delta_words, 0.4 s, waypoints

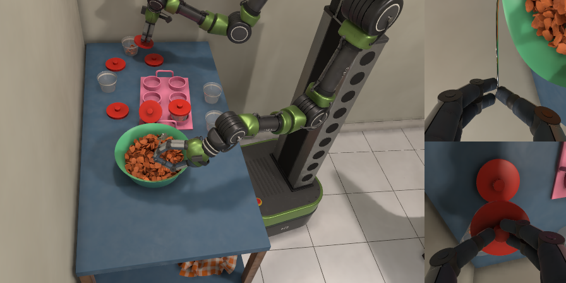R -189 948 1421, -25 96 -9, 6 -8 -99, 9, tips 0 -8 143, 12 15 145, -12 20 146. L -66 881 705, -98 19 -6, 20 90 -38, 0, tips 0 9 144, 12 -5 146, -12 -6 146. Base. Camera 1839, 8 75 66, 99 -11 0

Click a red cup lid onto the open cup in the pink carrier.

R left 16 up 1 away 1 tipaway 10 ccw 17 tipright 11 close 9t500519491i500484493m500478491 L near 1 tipaway 0t500475485i500520489m500524486 B500500500
